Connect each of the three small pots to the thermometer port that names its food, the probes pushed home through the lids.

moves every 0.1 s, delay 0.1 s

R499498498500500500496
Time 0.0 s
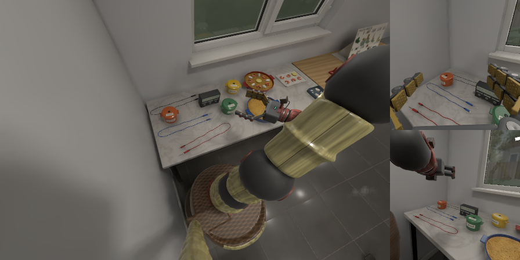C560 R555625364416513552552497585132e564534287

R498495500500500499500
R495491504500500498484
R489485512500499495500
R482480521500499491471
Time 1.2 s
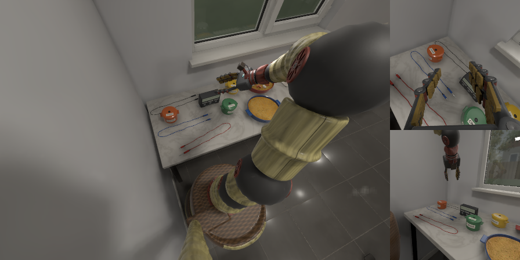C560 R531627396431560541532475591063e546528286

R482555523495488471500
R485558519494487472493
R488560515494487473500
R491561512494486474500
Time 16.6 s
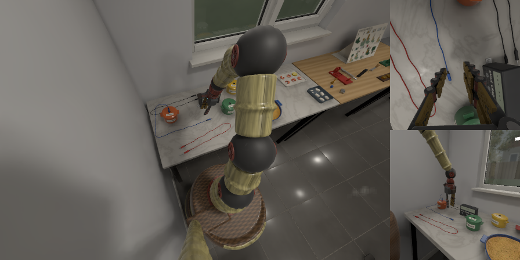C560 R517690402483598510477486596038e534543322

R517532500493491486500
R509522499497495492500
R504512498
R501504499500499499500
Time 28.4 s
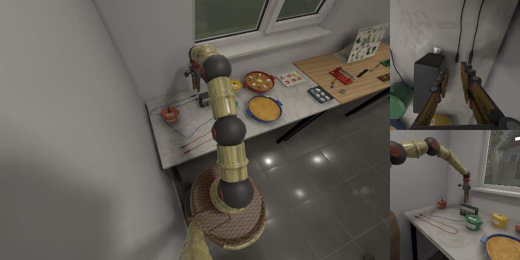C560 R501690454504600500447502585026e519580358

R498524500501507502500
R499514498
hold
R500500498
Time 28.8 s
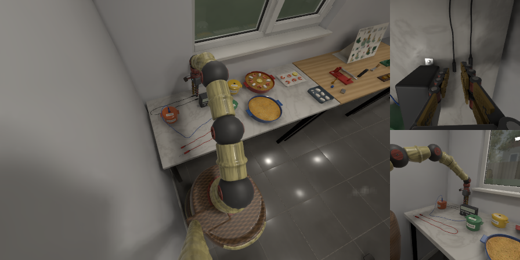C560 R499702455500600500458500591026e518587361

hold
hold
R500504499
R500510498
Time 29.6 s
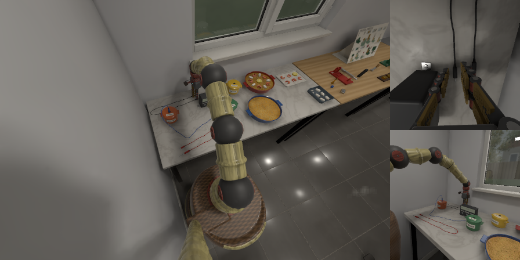C560 R499710455500600500457500590026e518591363

R500511498
R500506498
R500501498
R500501498
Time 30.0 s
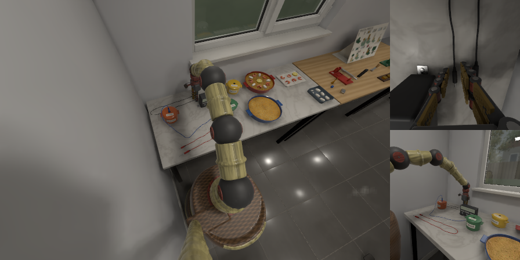C560 R499716455500600500457500590026e517594364

hold
R500501498500500500490
R500501498500500500490
R500501498500500500490
hold
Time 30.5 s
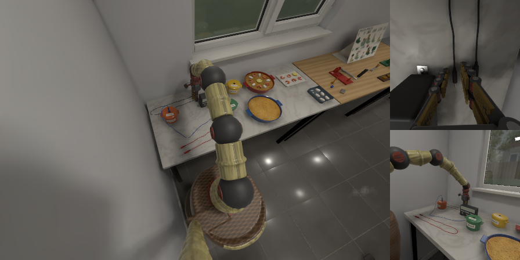C560 R499716455500600501457500590026e517594364

hold
R500501498500500500479
hold
hold
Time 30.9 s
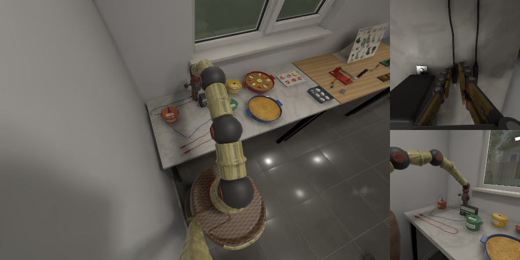C560 R499716455500600500457499590016e518595364

hold
hold
hold
hold
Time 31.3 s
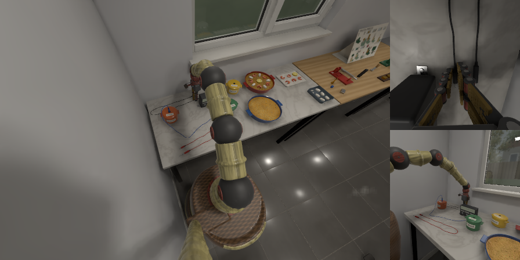C560 R499716455500600500457500590010e518595364

hold
hold
R500498498
R500493498
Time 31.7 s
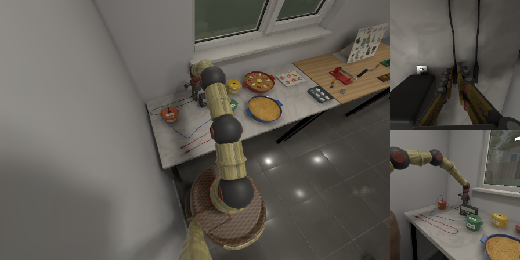C560 R499716455500600500457500590009e518595364

R500486498
R500474499
R501467498
R501469499
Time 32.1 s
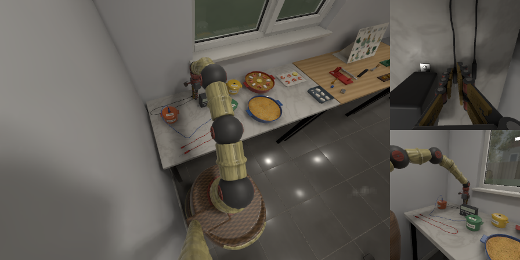C560 R499712454500600500457500590009e518591362

R500479498
R500490499
hold
R500498499
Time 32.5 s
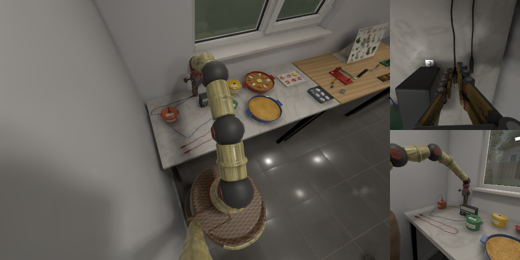C560 R499703455500600500457500590009e518587361

hold
hold
hold
R497498494501498501500
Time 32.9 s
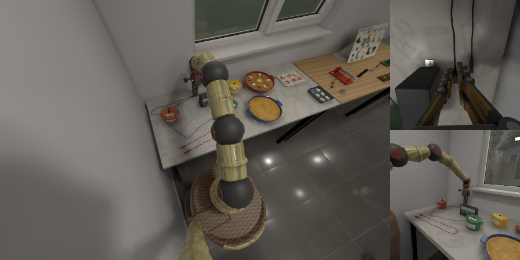C560 R499703454500600500457500590009e518587361

R494497489503495503500
R490495480508490506500
R487494472512485508500
R487494466515480509500
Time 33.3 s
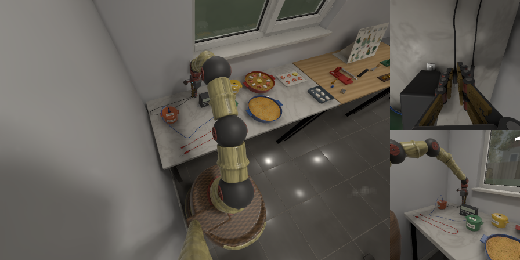C560 R496702449494600508448490585009e519580356

R489495465516477509500
R495497465514474505500
R502498466512473500500
R510499466510471496500
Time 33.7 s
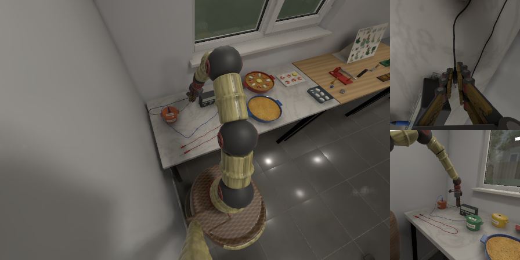C560 R492701436479595524425469559009e522565344

R516500466508469493500
R523501469506468491500
R528501474504468489500
R532502481501469487500
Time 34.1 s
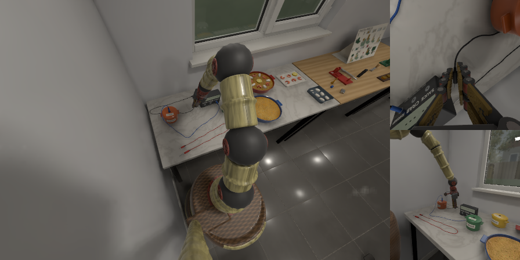C560 R500701423478594526405473518009e526559336

R534504487496471486500
R536507495491474485500
R536509501488476484500
R533511504489481486500
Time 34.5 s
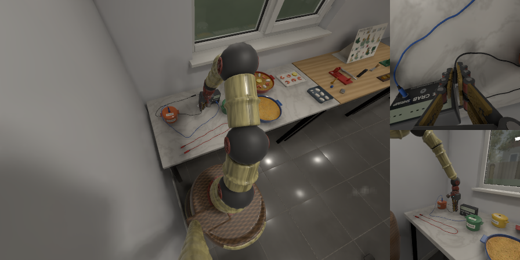C560 R513704419488598512403491480009e529559337

R528511505491487489500
R519509504495493494500
R510505502498497497500
R503501500
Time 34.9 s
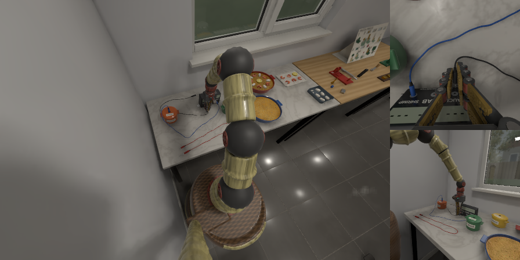C560 R523709420499600500407499464009e531566344

R500499499500499499500
hold
hold
R500498499
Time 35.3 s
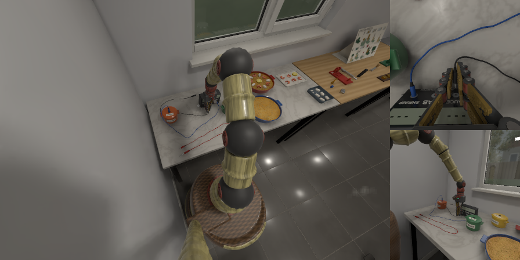C560 R524710421500600500407500463009e531567346

hold
R499497501
R497497505
R496497509
R495498510
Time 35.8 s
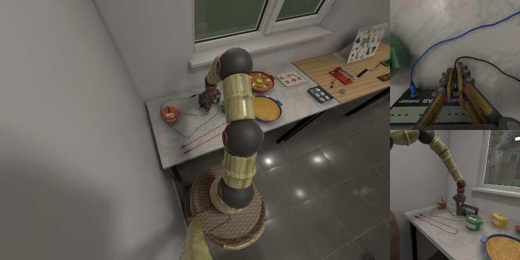C560 R523709422500600500407500463009e530567346

R496498508
R497499504
R498500502
R499499503
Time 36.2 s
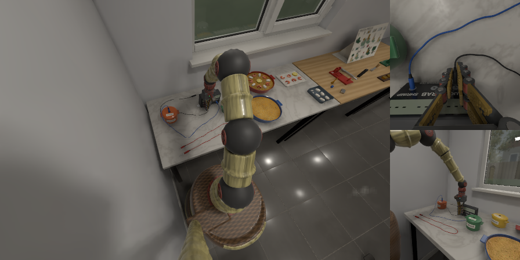C560 R522709425500600500407500463009e530569348

R499498502
hold
hold
R500498500
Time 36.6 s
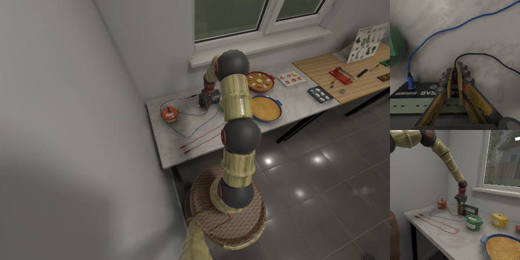C560 R521710427500600500407500463009e529570349

hold
R500498501
R499498502
R499497504502501500500
R498497506
R498496507502500500500
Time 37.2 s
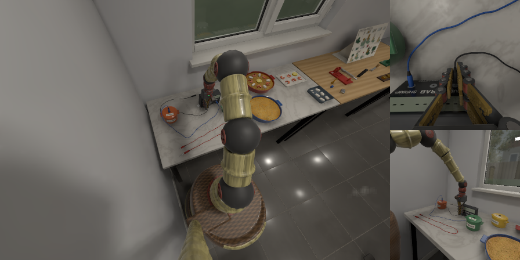C560 R521710428500600500407500463009e529570349

R498496508502500501500
R498495509503500501500
R498495510
R498494509504500500500
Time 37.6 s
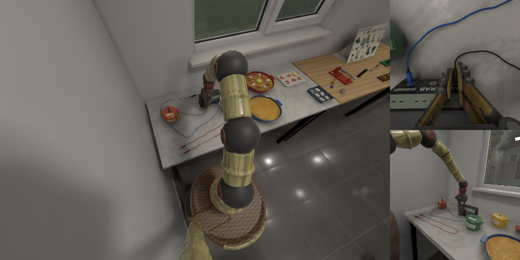C560 R520710429499600500407500463009e529571350

R498494511
R498493511
hold
hold
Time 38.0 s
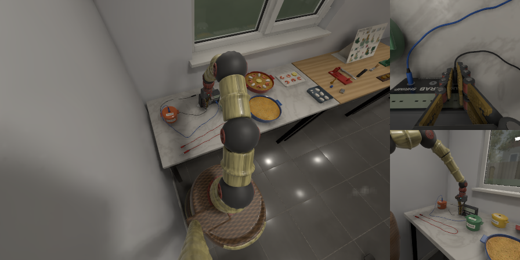C560 R520710430500600500407500463009e528572352

R499496505502500501500
R500498500501500500521
R501498499
hold
R501498498
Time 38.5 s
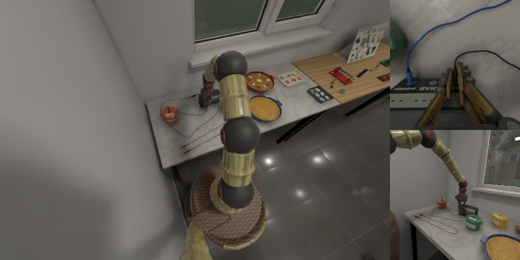C560 R520710430500600500407500463011e529571350

R500497496500500500500
R500497497
R500497498
R500495498
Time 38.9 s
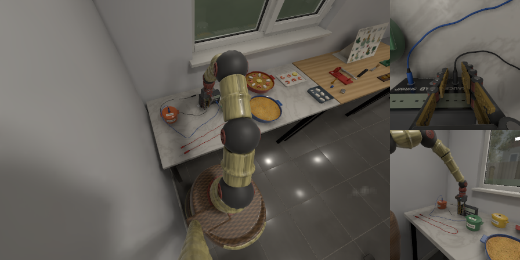C560 R520710429500600501407500463030e529571349

R500490498
R500480497501501501500
R500470497502503502500
R498460500505506505500
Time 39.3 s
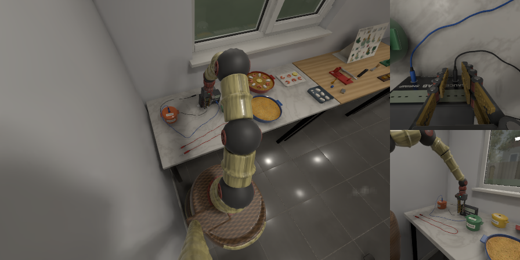C560 R521705428499600502407500464030e529568347

R495456504509511508500
R490456511512517513500
R487458517513521517503
R482457532513526519500
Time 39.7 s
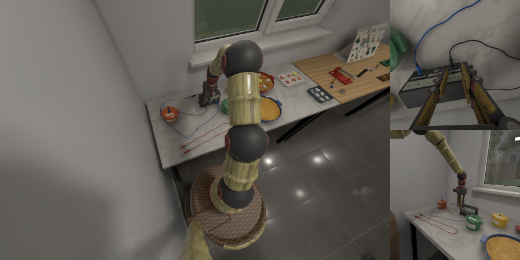C560 R518690429487598513402490481029e532558339

R478458540509529518500
R476481532500531516500
R474485534496532514504
R473495534493533512500
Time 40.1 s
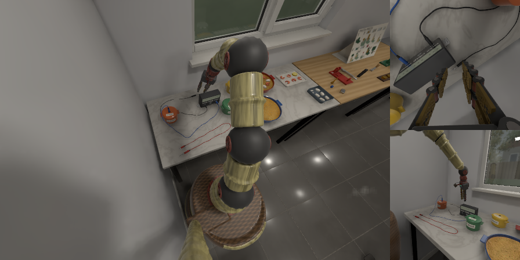C560 R509677444475592530407468520034e533554335

R474505533490533510500
R477517531488532506500
R480526528486531501500
R484535521485529496500
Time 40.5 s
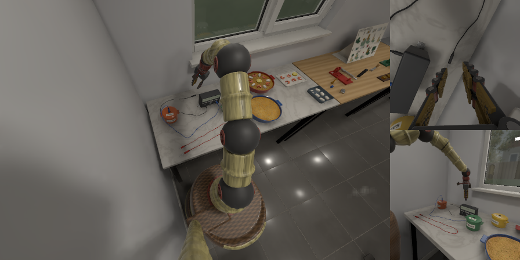C560 R499681458478594526431466564034e528563345

R488538515485526493500
R493538509488520492500
R496533505492514493500
R498522501496508496500
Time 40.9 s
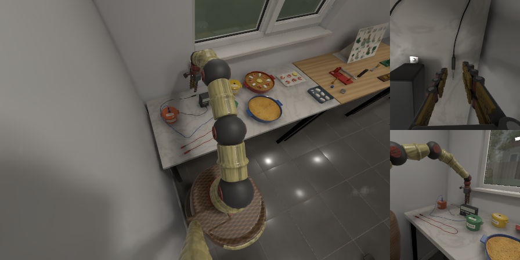C560 R495695463492599512452486587034e520584359

R500511499
R501503498500501500500
hold
hold
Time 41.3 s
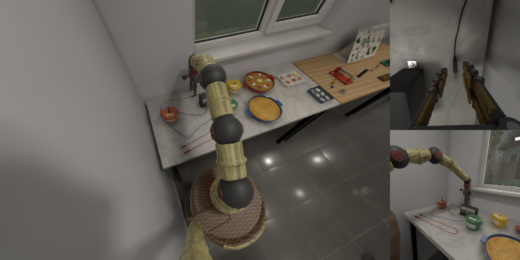C560 R495702464496600508458491591034e518591362

hold
R499503500500500500491
R499509500
R498519500500499499500
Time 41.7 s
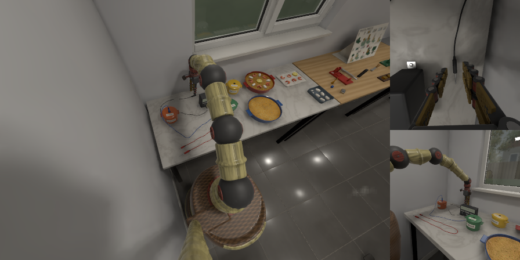C560 R495703464496600508459492591034e517592363

R497525500499499499500
R497525500
R498518500
R500510499
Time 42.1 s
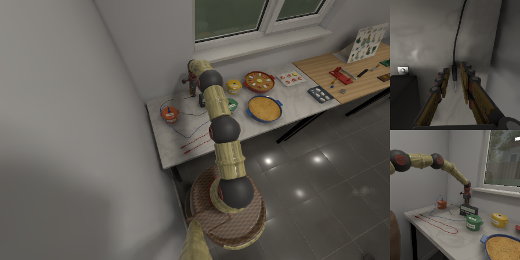C560 R493714465497600506458493590025e516600365

R500504499
R500501499
hold
hold
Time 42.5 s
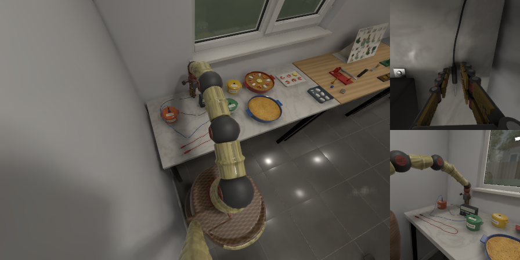C560 R493716465497600506458493590025e516602367

R500501499500500500475
hold
hold
hold
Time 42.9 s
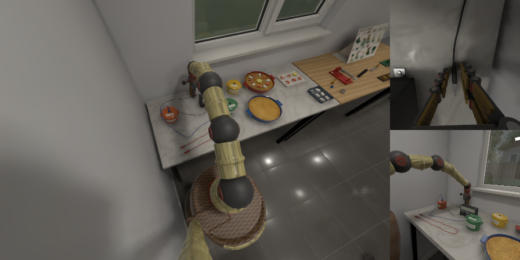C560 R493716465497600506458494590025e516603367

hold
hold
hold
hold
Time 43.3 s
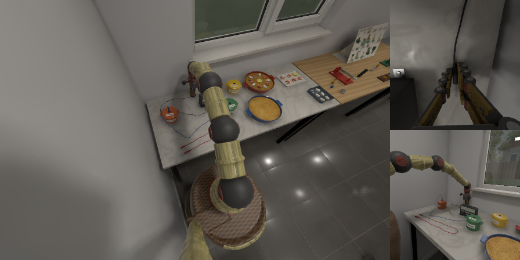C560 R493716465497600506458494590011e516603367

hold
hold
R500498498
R500495498
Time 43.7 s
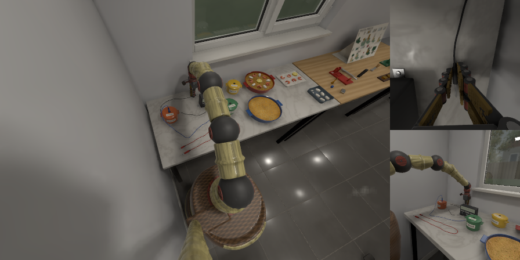C560 R493716465497600506458493590010e516603367

R500489497
R501478497
R501469496
R502466496
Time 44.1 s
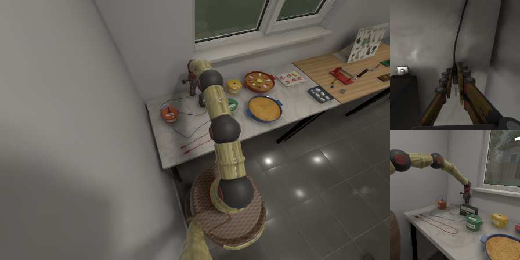C560 R493713464497600506458493590010e516599365

R501469496
R501476498
R500483498
hold
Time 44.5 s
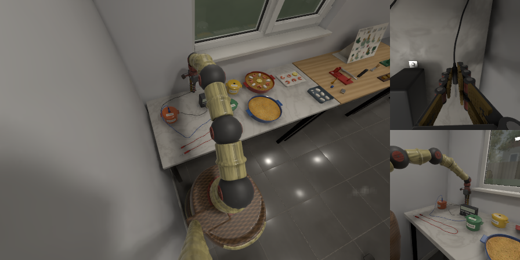C560 R494700464497600506458493590010e517592363

R500495499
hold
hold
hold
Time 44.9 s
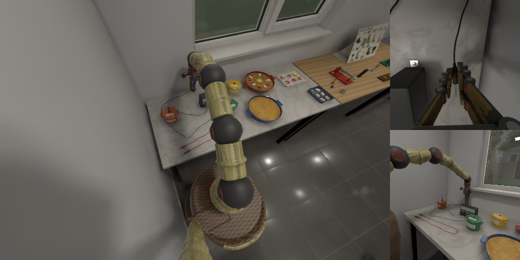C560 R494699464497600506458493590010e517591362

hold
R504493499502501501500
R508487500503503503500
R517476501506508506500
R526470502509512510500
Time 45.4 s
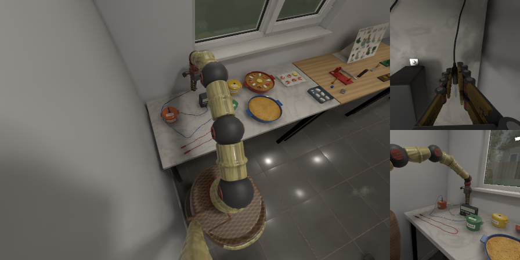C560 R496696464495599509461489591010e519588361

R535466504513517515500
R540468505514520519500
R542473505515521522500
R541479506515521523500
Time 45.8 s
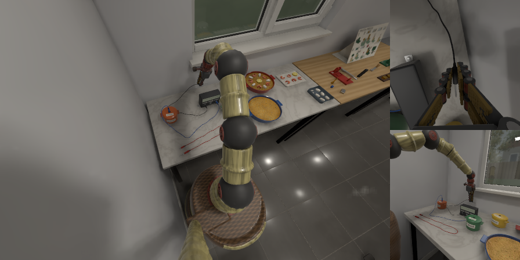C560 R510683467478593530489467594010e530572353

R539484506514521522500
R537486505513520522500
R536488504512518523500
R536489504512517523500
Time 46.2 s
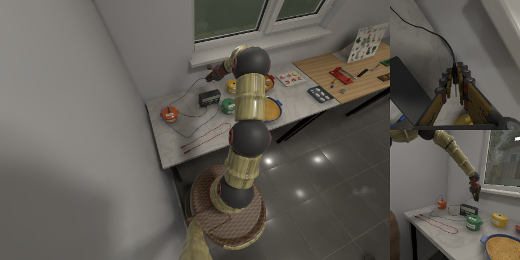C560 R526677470463574556529452583010e543566345

R538490506512517525500
R540491507513517527500
R544492507513516529500
R547492507513515530500
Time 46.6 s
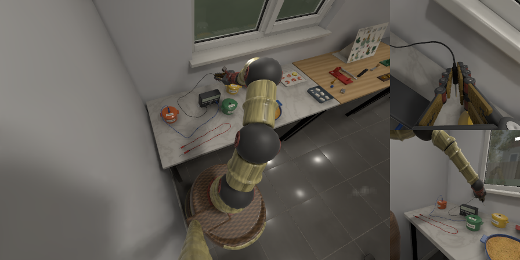C560 R540674473457552573560456567010e554572341

R552494508512513531500
R555496508511512531500
R555500508510509529500
R553503507509507525500
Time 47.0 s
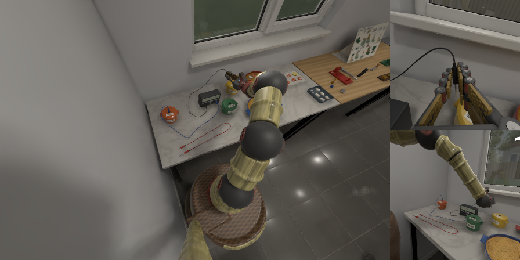C560 R562672476457521588585478547010e566585344

R544507506507504518500
R534508504504503512500
R520506502502502507500
R509503500
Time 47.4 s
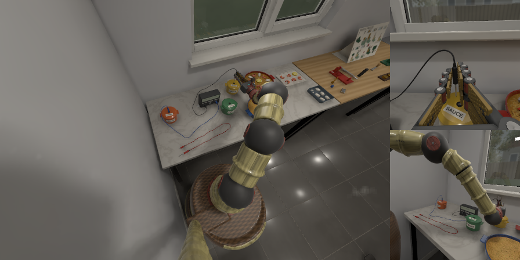C560 R581676479460501592592498540010e577600347

R503501499
hold
hold
hold
